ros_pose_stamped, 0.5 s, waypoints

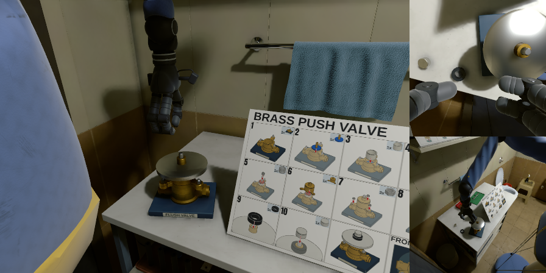R 672 78 988, -1 0 -100, -99 -14 1, 52, tips 0 -39 166, 15 35 161, -15 35 161. Camera 69 -281 1276, 84 36 -42, 37 -93 -4
pose: {position: {x: 0.6721, y: 0.0779, z: 0.9879}, orientation: {x: 0.754, y: -0.657, z: -0.006, w: 0.003}}
gripper: {position: 0.0519}
thumb: {thumb_x: 0.0000, thumb_y: -0.0394, thumb_z: 0.1662}
index: {index_x: 0.0152, index_y: 0.0352, index_z: 0.1612}
middle: {middle_x: -0.0152, middle_y: 0.0348, middle_z: 0.1614}

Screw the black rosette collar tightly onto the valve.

pose: {position: {x: 0.6901, y: 0.0972, z: 0.9893}, orientation: {x: 0.961, y: -0.278, z: -0.005, w: 0.003}}
gripper: {position: 0.0498}
thumb: {thumb_x: 0.0000, thumb_y: -0.0367, thumb_z: 0.1597}
index: {index_x: 0.0152, index_y: 0.0362, index_z: 0.1612}
middle: {middle_x: -0.0152, middle_y: 0.0359, middle_z: 0.1614}
